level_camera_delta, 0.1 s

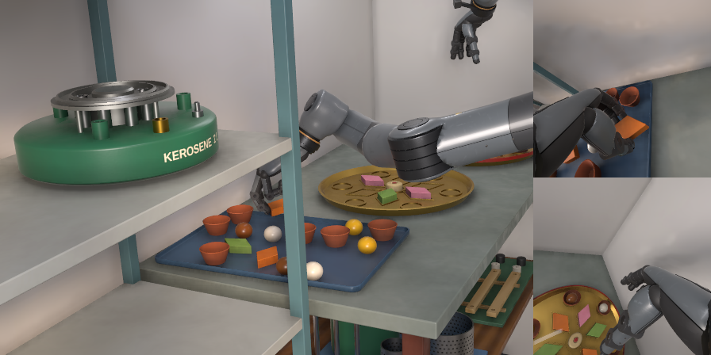R 517 320 2094, 0 100 -2, -19 2 98, 96, tips 17 -13 122, 29 106 123, 6 107 125, -18 107 121. L -11 521 1548, -1 100 0, 99 1 15, 35, tips 17 -20 124, 26 -72 125, 6 -72 125, -13 -40 63. Base. Camera 568, -2 29 96, 100 7 0

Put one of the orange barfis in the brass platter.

R500500500 L538481519500513500485t501496499i500502499m500502499r500500499 B500500500
